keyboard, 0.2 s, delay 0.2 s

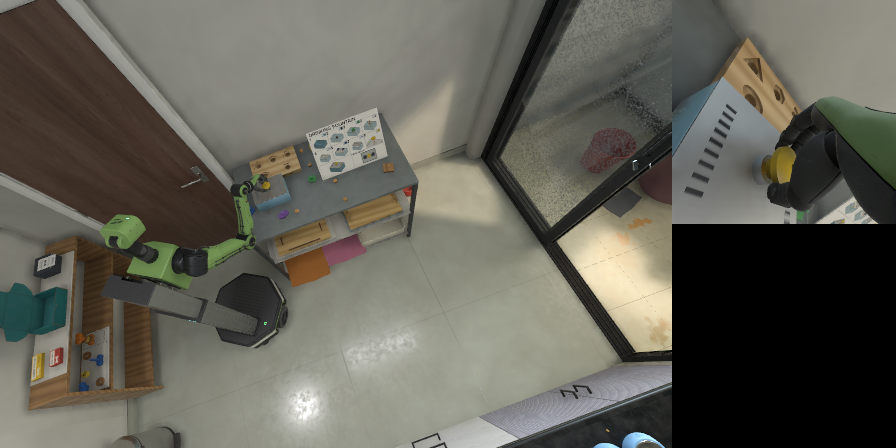R -646 1472 956, 45 89 11, -11 -6 99, 37, tips 14 22 124, 24 71 125, 5 76 125, -10 43 55. Base. Camera 2447, -14 90 42, 99 16 0

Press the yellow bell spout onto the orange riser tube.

> x35 thumb -2 2 0 index 0 -5 -1 middle 0 -3 0
